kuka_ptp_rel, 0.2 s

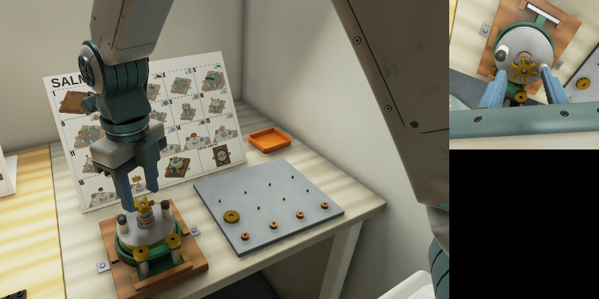R joints -39 27 -20 112 12 43 163, 485 180 917, 0 -1 -100, 49 -87 0, 47. Torso joints 498. Base. Camera 53 256 1268, 74 -41 -53, -49 -87 -1

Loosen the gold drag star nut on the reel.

PTP_REL {A1 0.46, A2 1.32, A3 0.41, A4 0.64, A5 0.82, A6 -1.89, A7 -0.80}
